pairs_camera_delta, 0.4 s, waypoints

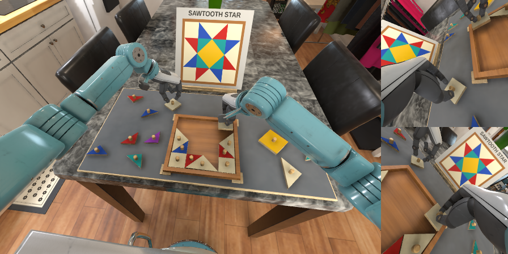R 123 -25 584, -1 60 80, -16 -79 59, 1, tips 15 35 124, 17 56 125, 7 45 62. L -72 -112 672, 0 62 78, -89 36 -29, 11, tips 15 -29 124, 15 -65 125, 6 -44 74. Base. Camera 1417, 0 -62 -78

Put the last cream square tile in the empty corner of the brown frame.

R: position x=+5 y=+12 z=+17 rotation rx=+0.0 ry=+0.8 rz=+1.0 grip=-1 thumb thumb_x=+2 thumb_y=+13 thumb_z=-4 index index_x=+2 index_y=-12 index_z=-4 middle middle_x=+0 middle_y=-1 middle_z=+1 | L: position x=+0 y=+9 z=+10 rotation rx=+0.1 ry=+0.0 rz=+0.0 grip=+1 thumb thumb_x=+0 thumb_y=+0 thumb_z=+0 index index_x=+0 index_y=+1 index_z=+0 middle middle_x=+0 middle_y=+0 middle_z=+0 | base forward=+0 left=+0 turn_left=+0.0
